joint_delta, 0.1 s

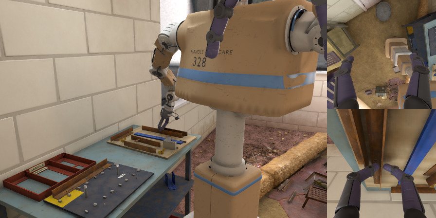R joints -37 58 -113 47 55 -24 89, -218 -660 884, 11 -34 -93, 95 31 0, 8, tips 0 -13 146, 0 12 147. L joints 145 15 -147 68 -84 60 -151, 424 329 1387, 0 0 -100, 0 -100 0, 126, tips 0 75 146, 0 -74 147. Torso joints 711. Base. Camera 703 485 1391, -61 -75 -25, -77 64 -1

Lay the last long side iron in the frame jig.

R501492504487491504506493t500504500i500495500 B500500500
